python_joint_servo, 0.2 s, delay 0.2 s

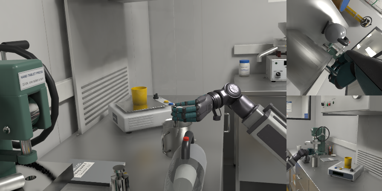R joints 58 131 14 62 -72 -135, 468 -349 1006, 79 -60 -8, 59 80 -13, 12, tips 15 34 122, 21 61 122, 4 61 123, -12 60 119, -28 58 108. Torso joints 226. Camera 1062 494 1315, -48 -85 -22, -86 50 -6
arm.servo_j([1.012, 2.287, 0.014, 1.077, -1.262, -2.362])
arm.gripper.move(0.012)
arm.move_thumb(0.015, 0.034, 0.122)
arm.move_index(0.021, 0.061, 0.122)
arm.move_middle(0.004, 0.061, 0.123)
arm.move_ring(-0.012, 0.060, 0.119)
arm.move_little(-0.028, 0.058, 0.108)
torso.move(0.226)

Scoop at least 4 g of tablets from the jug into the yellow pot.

arm.servo_j([0.994, 2.295, 0.009, 1.027, -1.225, -2.331])
arm.gripper.move(0.000)
arm.move_thumb(0.020, 0.054, 0.114)
arm.move_index(0.021, 0.052, 0.120)
arm.move_middle(0.004, 0.055, 0.120)
arm.move_ring(-0.012, 0.059, 0.118)
arm.move_little(-0.028, 0.059, 0.108)
